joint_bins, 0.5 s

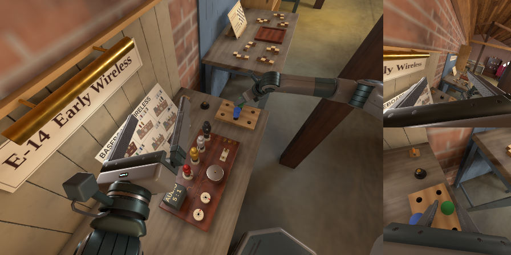R joints 33 59 -38 98 -138 70 47, 668 -515 70, 49 -16 -86, -31 -95 0, 56. L joints 69 47 -53 124 61 -34 -130, 633 35 516, 54 -84 -7, -76 -52 40, 128. Torso joints 829. Base. Camera 405 170 800, 41 -43 -81, -78 -62 -7

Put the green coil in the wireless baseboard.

128 127 128 125 128 127 127 112 128 128 128 128 128 128 128 255 128 128 128 128
